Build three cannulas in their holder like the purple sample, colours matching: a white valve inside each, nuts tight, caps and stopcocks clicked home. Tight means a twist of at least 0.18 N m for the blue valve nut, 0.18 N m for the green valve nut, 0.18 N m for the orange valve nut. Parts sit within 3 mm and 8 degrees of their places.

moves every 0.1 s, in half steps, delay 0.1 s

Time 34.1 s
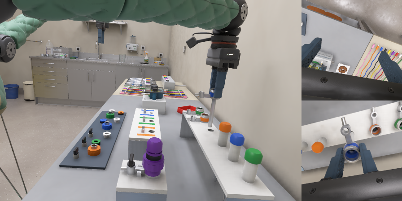C515 R545528382500600500500500600029e443481304 L423496543500600500487500599110e310443601

R414482554e493490493
R407488558e495494494
R407494560
R407498558
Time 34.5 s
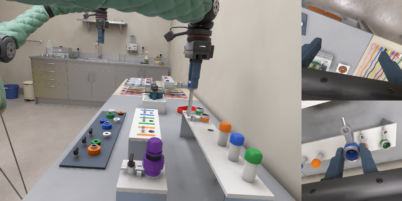C515 R528525393501600500500500600029e440478300 L423495543500600500487500599110e310443601

R409500558
R411502558
R416506553e507496513
R433510542
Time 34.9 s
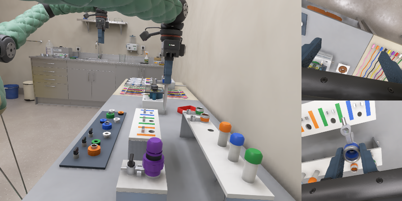C515 R512526404500600500500500600029e440477299 L423496543500600500487500599110e310443601

R456510526
R481508510
R494502501
hold
